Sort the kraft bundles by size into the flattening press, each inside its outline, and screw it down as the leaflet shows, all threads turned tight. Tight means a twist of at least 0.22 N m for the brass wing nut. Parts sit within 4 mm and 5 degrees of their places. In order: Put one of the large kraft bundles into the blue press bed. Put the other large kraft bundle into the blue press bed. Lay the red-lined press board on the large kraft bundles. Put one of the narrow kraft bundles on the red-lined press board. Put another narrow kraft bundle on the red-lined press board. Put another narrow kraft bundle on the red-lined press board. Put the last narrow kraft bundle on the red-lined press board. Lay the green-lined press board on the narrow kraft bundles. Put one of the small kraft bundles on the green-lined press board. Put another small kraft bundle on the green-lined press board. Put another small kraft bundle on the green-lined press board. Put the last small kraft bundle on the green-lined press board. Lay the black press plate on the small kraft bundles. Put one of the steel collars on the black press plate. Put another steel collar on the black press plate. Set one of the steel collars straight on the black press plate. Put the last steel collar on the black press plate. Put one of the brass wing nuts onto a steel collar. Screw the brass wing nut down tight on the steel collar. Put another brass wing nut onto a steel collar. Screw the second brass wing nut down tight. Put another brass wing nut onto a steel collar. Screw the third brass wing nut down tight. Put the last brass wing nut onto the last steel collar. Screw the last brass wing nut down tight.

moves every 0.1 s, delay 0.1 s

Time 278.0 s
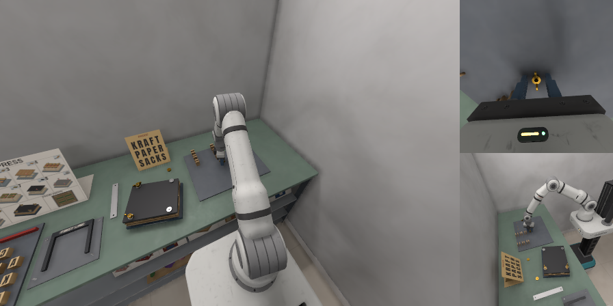C546 R490695421504600500499500400036e502565362

R500499500500500500473
hold
hold
hold
hold
hold
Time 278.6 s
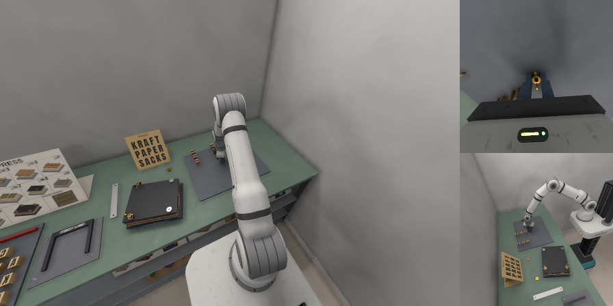C546 R490695421504600500499500400017e502565362

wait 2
R500493500
R499486499
R493479494
R485478488
R473479480
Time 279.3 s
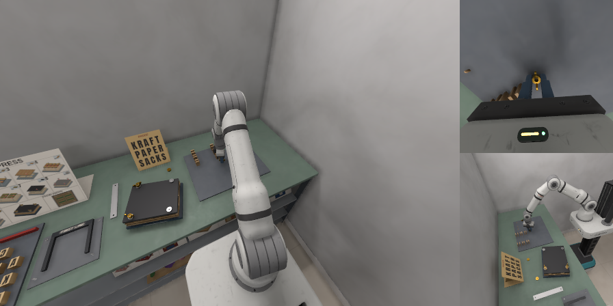C546 R489690420504600501499501400017e501562360

R464480475
R459481470500499500500
R458483469
R457485469
R457485470
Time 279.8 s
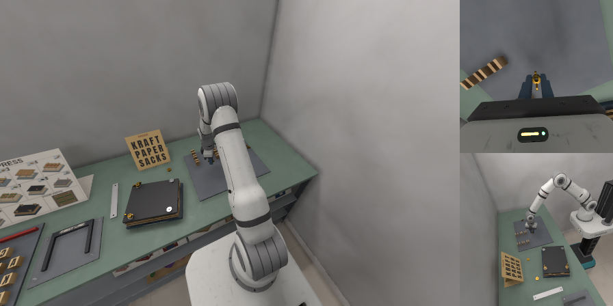C546 R471681408504600501500501400017e493553350

R457486469
R457486469
R457486469
R457486469499499500500
R457487469
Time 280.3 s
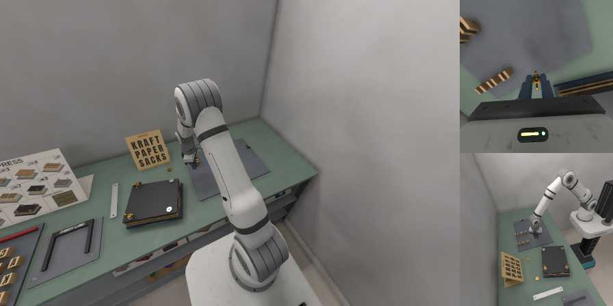C546 R449673392504600501500501400017e483547339

R457487469
R458487470
R461488473
R469492479
R479497485
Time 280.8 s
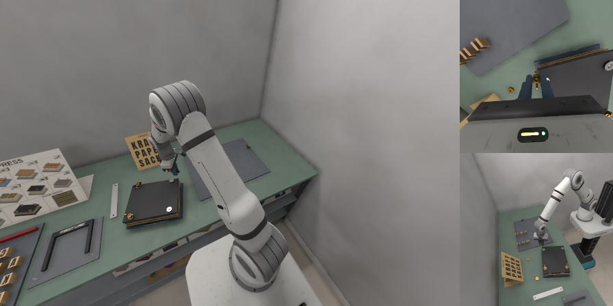C546 R428667377504600500501500400017e474545328

R490499492
hold
hold
hold
hold
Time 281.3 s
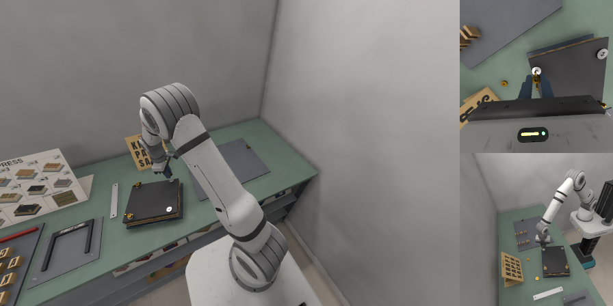C546 R422666373504600500501500400017e471545326

R500509501
R500518501
R499522500
R499517500
R500512500
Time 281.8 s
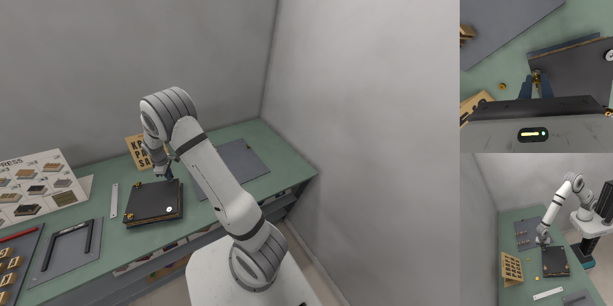C546 R422673373504600500501500400017e469548328

R501509500
R501506500
hold
R501505500500500500500
hold
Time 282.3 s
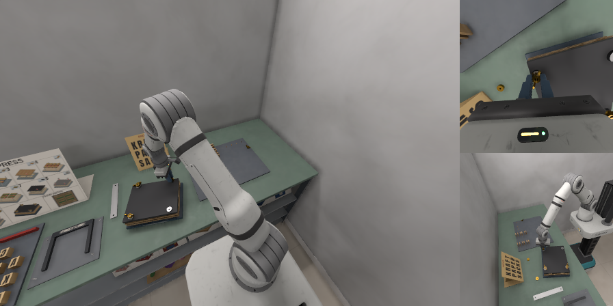C546 R422675373504600500501500400016e468550329

R501504501
hold
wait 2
R501504501500507500500
R501504501500514500500
R501504501500518500500
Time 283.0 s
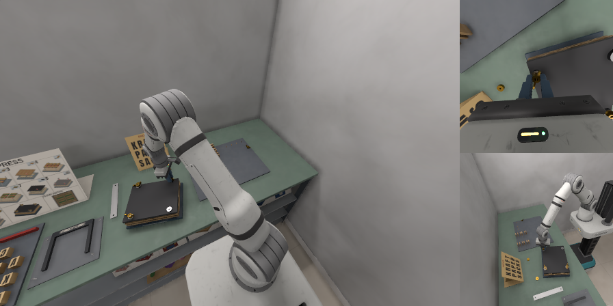C546 R422675373503600500498500400016e468550329

R501504501500518500500
R501504501500518500500
R501504501500518499500
R501504501500518499500
R501504501500518500500
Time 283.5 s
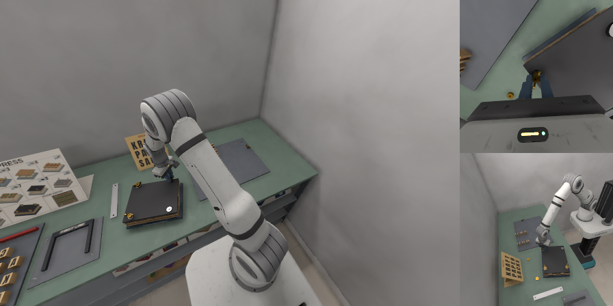C546 R422675373503600499468500405016e468550330

R501504501500519500500
R501503501500518500500
R501501500500511500500
R501498500
hold
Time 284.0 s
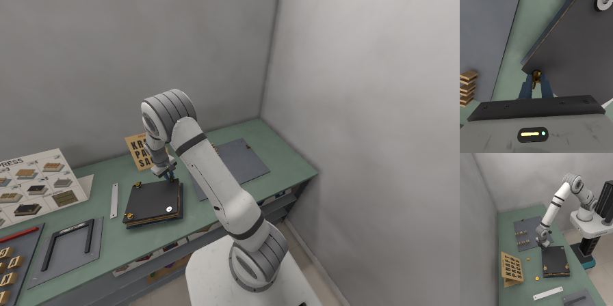C546 R422675373503600498443500418016e468550330

hold
hold
hold
hold
hold
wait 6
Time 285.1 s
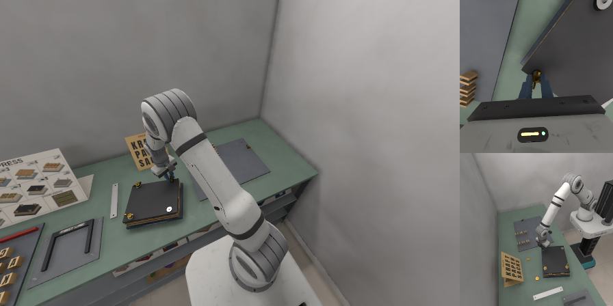C546 R422675373503600498443500418016e468550330

hold
hold
R501499500
R501500500500501499522
hold
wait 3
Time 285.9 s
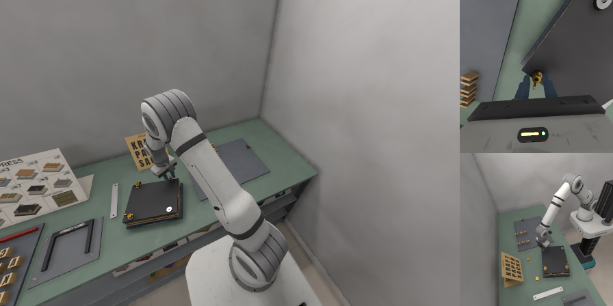C546 R422675373503600498442500418031e468550330

hold
R501500499
R505500491501498502500
R508499483502497503500
R505499479502497503500
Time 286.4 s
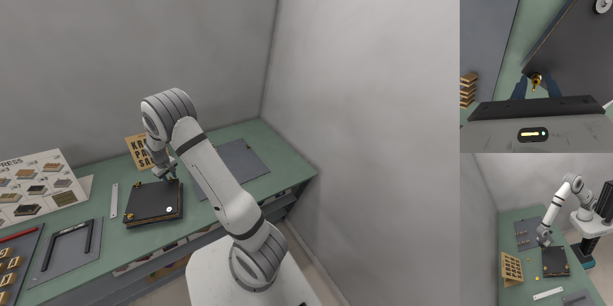C546 R424675371502600499444500417038e469549329

R499500481501497501500
R492501484500497500500
R488500488500497500500
R483500494500497500500
R480500502500496500500
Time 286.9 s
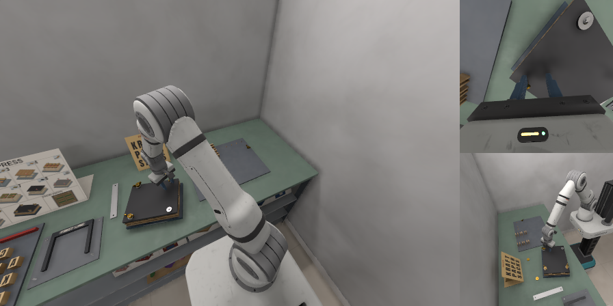C546 R421675363500600500448500415038e468546324

R480500510500496500500
R482500514500497501500
R490500516500497501500
R499500517500497500500
R508500517500496500500
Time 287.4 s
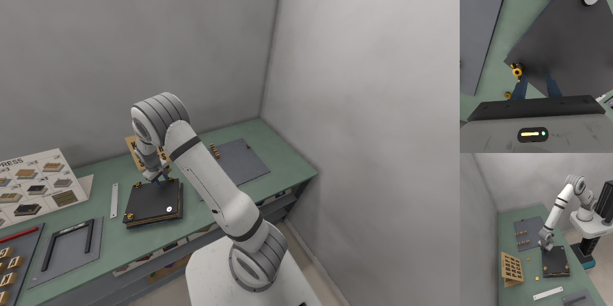C546 R414675368500600500453500412038e465550326

R512500515500496500500
R517500507501496500500
R521500499501497500500
R523500491500497500500
R521500487500497500500
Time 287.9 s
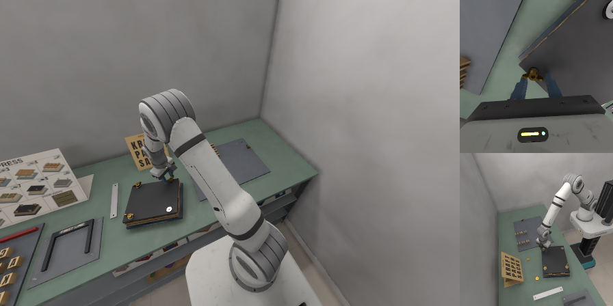C546 R421675372500600501458501409038e468549329

R513500484500497500500
R503499482500497500500
R495499482500497500500
R491500484500497500500
R485500491500497500500
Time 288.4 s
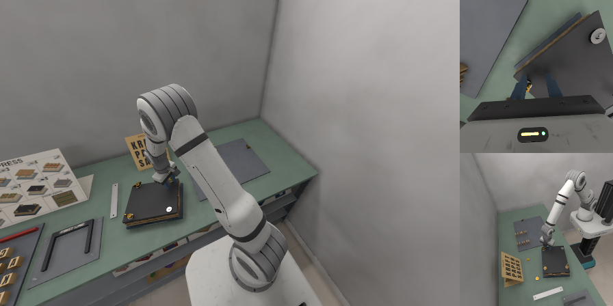C546 R424675364500600501463500407039e470545325

R480500499500496500500
R478500506499496500500
R479500510500497500500
R487500514500497500500
R496501517500496500500
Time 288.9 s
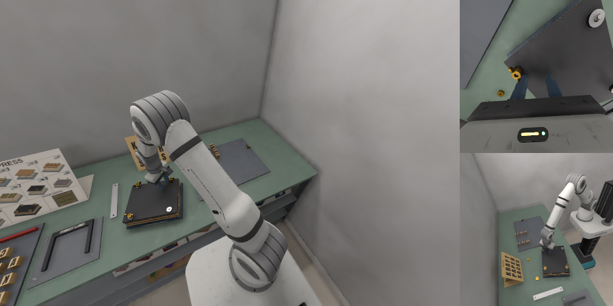C546 R415676365500600500468501405038e465549325

R504500518500496501500
R509500517500497501500
R516500510500497500500
R521500502500497500500
R523500495500497500500
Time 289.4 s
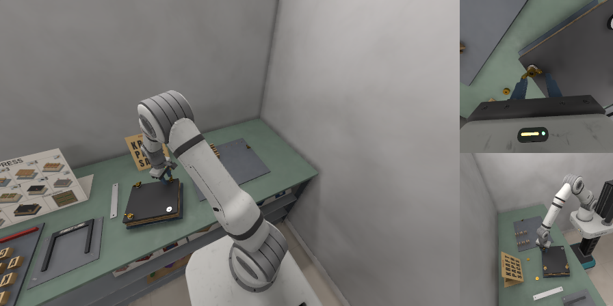C546 R419676372500600500474500403038e467550329

R522500491500497500500
R516500487500497500500
R507500483500497500500
R499500482500496500500
R494500483500496499500
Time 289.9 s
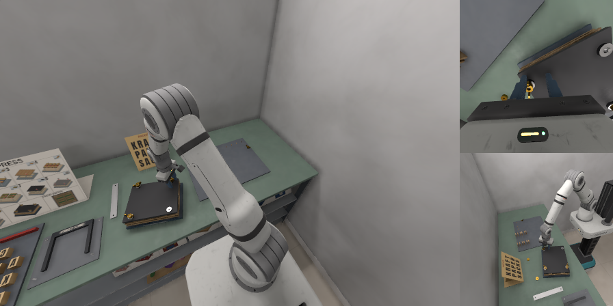C546 R426676367499600500480500402039e471546327

R487500488500497499500
R480500494500497500500
R477500501500497500500
R478500506500496500500
R484500512500496501500
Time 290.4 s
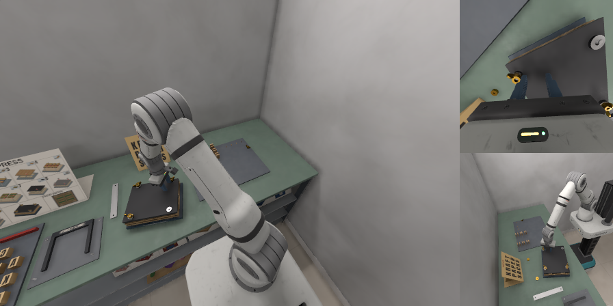C546 R419676363501600500485500401038e467547324

R493500516500496501500
R501500519500497500500
R506500518500497500500
R513500513500497500500
R520500506500497501500
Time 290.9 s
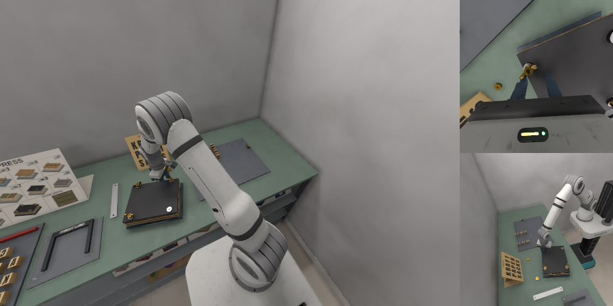C546 R418676371500600500492500400038e467550328

R524500500500497500500
R524500495500497500500
R518500490501497500500
R510499485500497499500
R502499481500497499500
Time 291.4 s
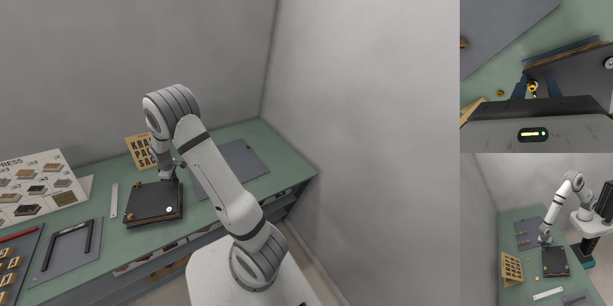C546 R427676369499600501497501400038e471547328

R496500482500497500500
R489500485500496500500
R482500491500496500500
R477500498500497500500
R477500502500497500500
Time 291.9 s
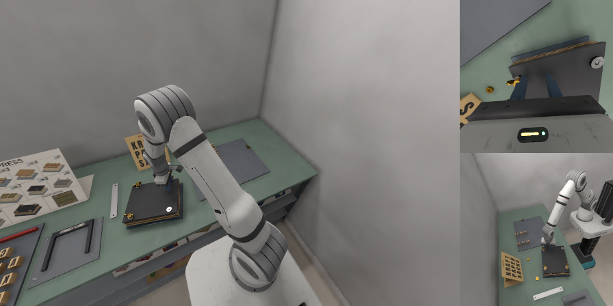C546 R423676363500600501502501400038e469546324

R482500509500496500500
R490500515500496501500
R498500518499496501500
R502500519500497501500
R509500516500497500500
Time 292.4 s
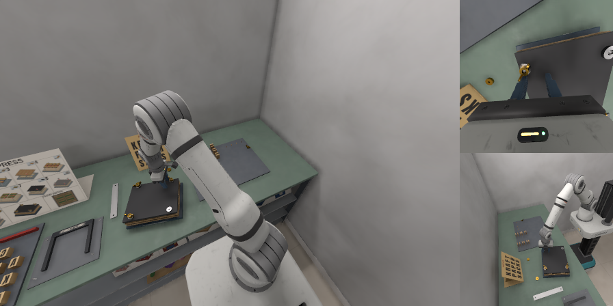C546 R417676368500600500508500400037e466550327

R518500511501497500500
R525500504500498500500
R527500499
R522500492
R513500487
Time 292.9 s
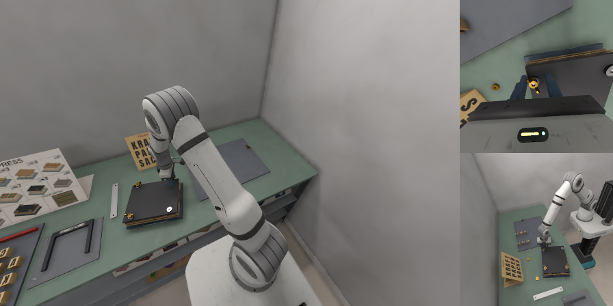C546 R426677371500600500512500401039e470548329

R506500487
R503500492
R499500502
R495500508
R486500512
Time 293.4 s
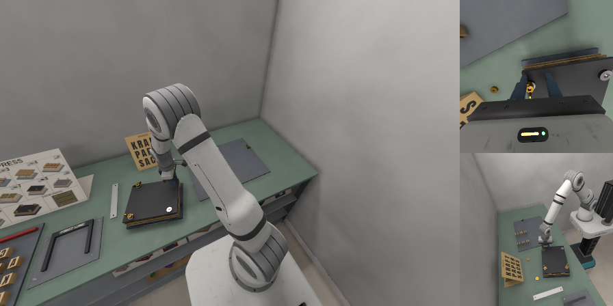C546 R428677370500600500512500401038e471546328

R481500511
R485500505
hold
R500499500
R501499501500500500462
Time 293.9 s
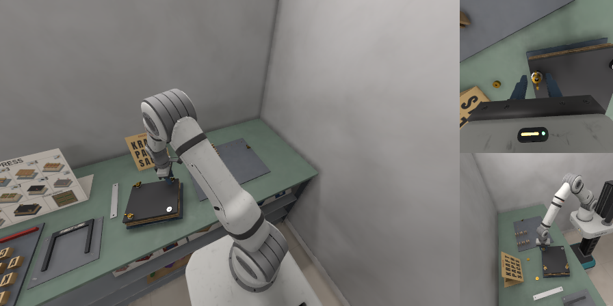C546 R422677373500600500512500401038e468550330

hold
R500500500
hold
hold
hold
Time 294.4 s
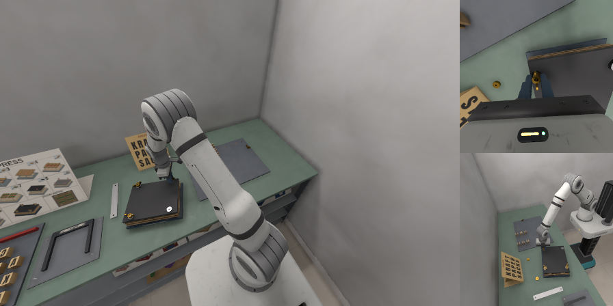C546 R422676373500600500512500401017e468550330

hold
hold
R500500501501518500506
R500500501501536500500
R500500501501546500500
R500500501500547500500
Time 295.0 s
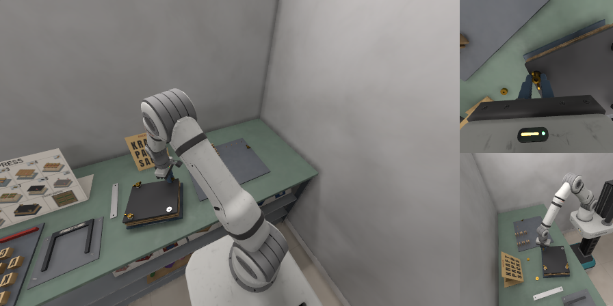C546 R422677373500600500480500402017e468550330

R500500501500547500500
R500500501500547500500
R500500501501547500500
R500500501501545500500
R500500500500530500500
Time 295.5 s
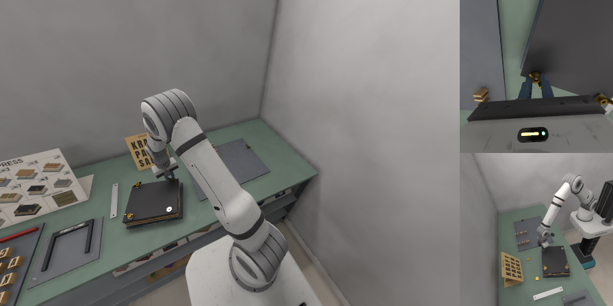C546 R422677373501600500415501447018e468550330

R500500501500513500506
R500500501500506500506
hold
hold
hold
hold
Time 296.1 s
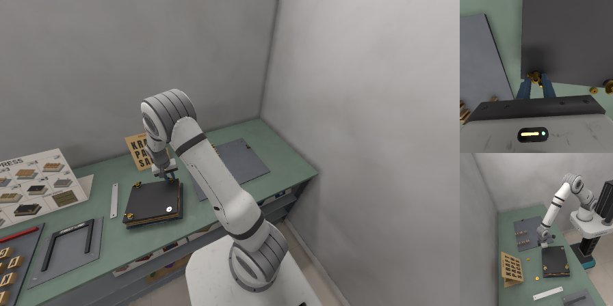C546 R422677373501600500408501461022e468550330

R500500501500503500512
hold
hold
hold
hold
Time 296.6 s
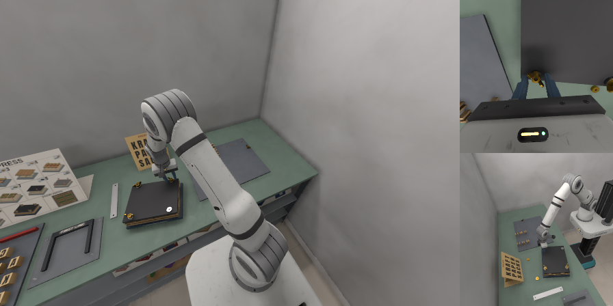C546 R422677374501600500407501463034e468550330

hold
R500489499
R501479499
R501471500
R504473502500499500500
R515481512500497500500
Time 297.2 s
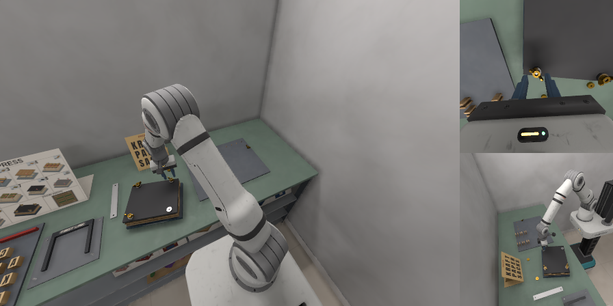C546 R422668373500600500407500463034e471546328

R530493522500495500503
R541501531500494500500
R545505534500493500500
R546506534500493500500
R547507533500494500500
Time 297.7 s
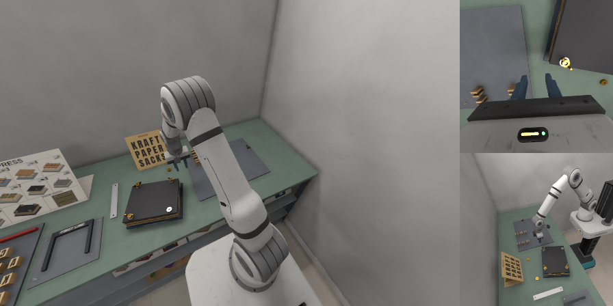C546 R439666386500600500411500454037e480543332

R546508534500494500500
R546509534500494500500
R546508534500494500500
R546508534501494499500
R546508534501494499500
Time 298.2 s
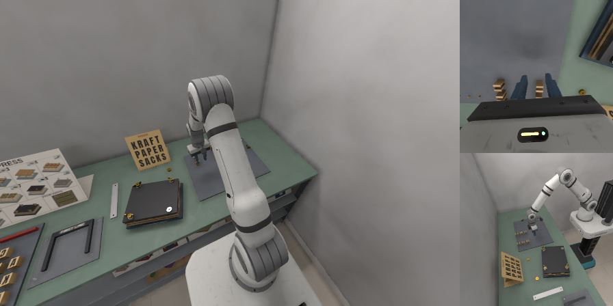C546 R463670403499600500416499445037e491546342

R546508534501494500500
R546508534500494500500
R546508534500494500500
R546509534500493499500
R546508534501493499500
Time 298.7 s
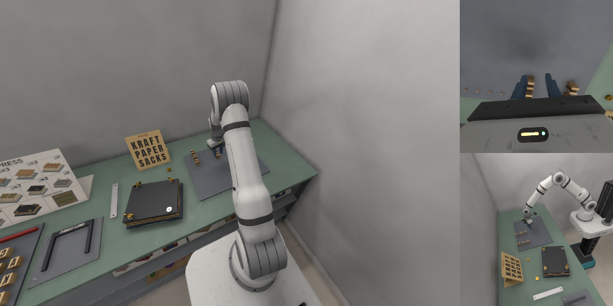C546 R486675421500600500423500436037e502553353

R546508534501494500500
R546508534500494500500
R546509534500494500500
R546509534500494500500
R546508534501494500500
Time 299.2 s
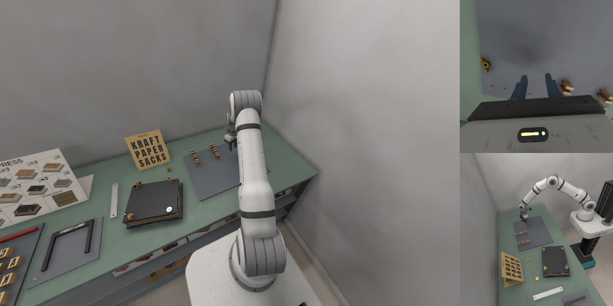C546 R510679438500600500431500428037e514563363

R546508534501494499500
R545509533501494499500
R542510531500494500500
R532512523500495500500
R520513515501496500500
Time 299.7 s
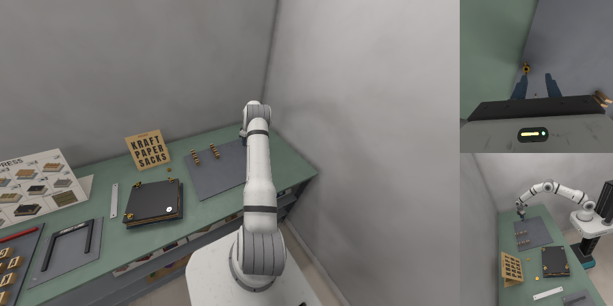C546 R532684454500600500439499421037e526579372

R508509507
hold
hold
hold
hold
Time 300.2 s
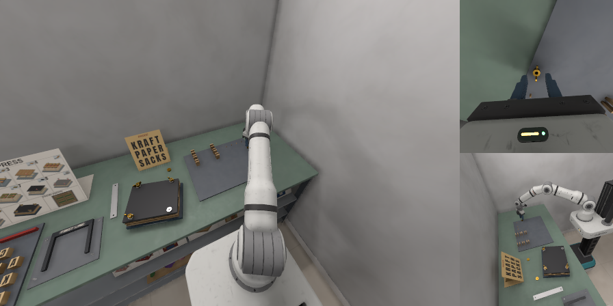C546 R535687457500600501441500419037e529586374

R500500499500503500500
R501501499500507500500
R501503499499510500500
R501505500499511500500
R500512500500508500500
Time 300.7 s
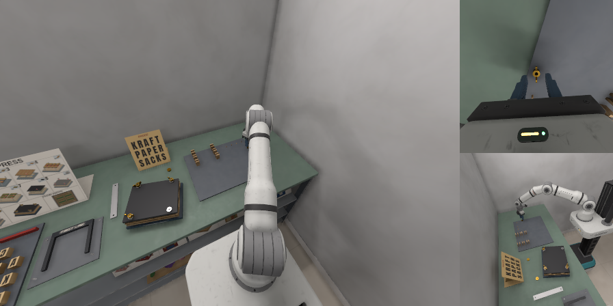C546 R536688457500600500433500426037e529586374

R500518500
R500519499
R500514500
hold
hold
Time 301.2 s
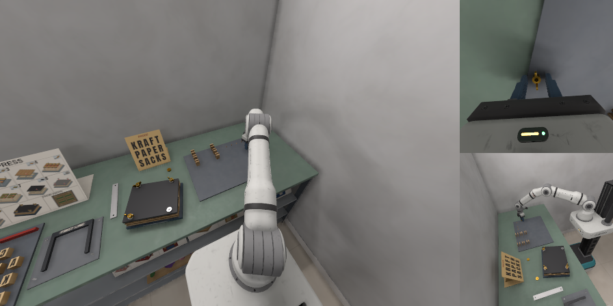C546 R536695457500600500429500429037e529591376

hold
R500500500500500500472
hold
hold
R500500499
hold
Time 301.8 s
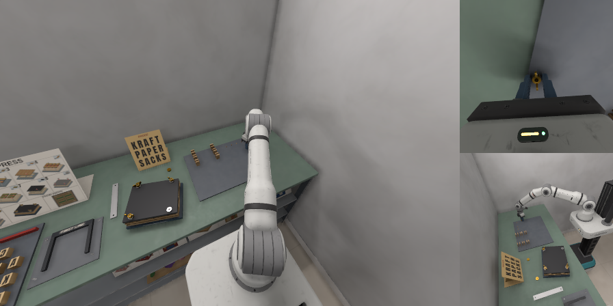C546 R536695457500600500429500429019e529591376

hold
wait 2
R500492500
R499485499500499500500
R495480494500495500500
R489482486500489500500
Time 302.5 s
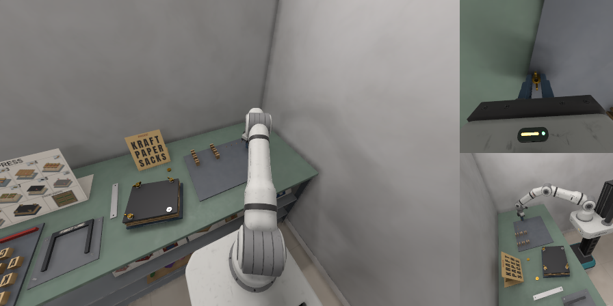C546 R535691457500600500430500428017e529587374

R482485478500484500500
R476487471500481500500
R473488467499479500500
R471489465499479500500
R470491464499479500500
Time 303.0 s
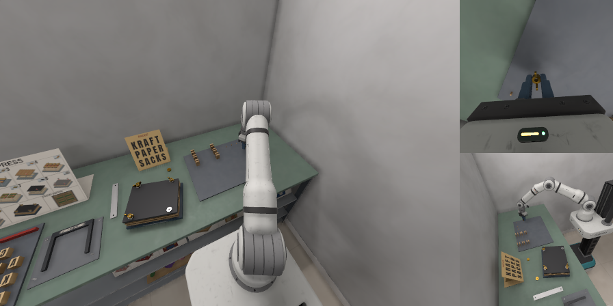C546 R526685445500600500452500412017e524573369

R469492463500480500500
R469492463500480500500
R469493463500479500500
R469493463499479500500
R469494463499479500500
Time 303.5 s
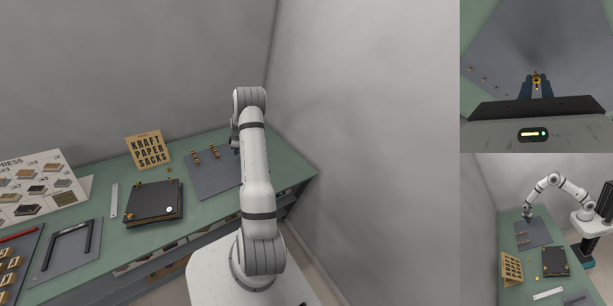C546 R510681427500600501486501401017e516558360

R469493462499479500500
R469493462500479501500
R469493462500480501500
R469494462500480500500
R469494463499480500500
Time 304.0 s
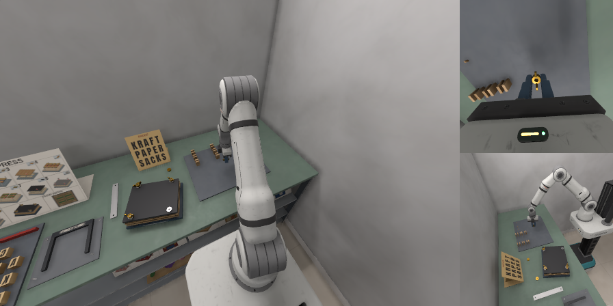C546 R493678406500600501526501403017e505546347

R469493463499479500500
R469493463499479500500
R469494462500479501500
R468494462500479501500
R469493463500480500500
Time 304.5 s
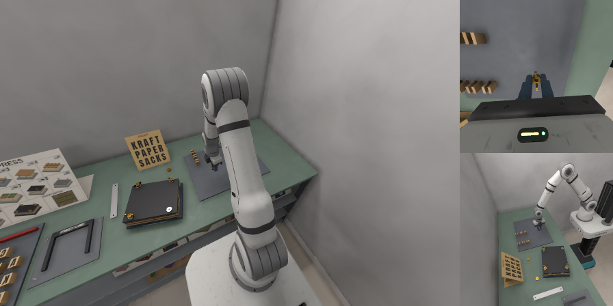C546 R479675389500600500556500417017e499540339

R469493463499480500500
R469494463499479500500
R469494462499479501500
R468493463500479501500
R469493462500480500500
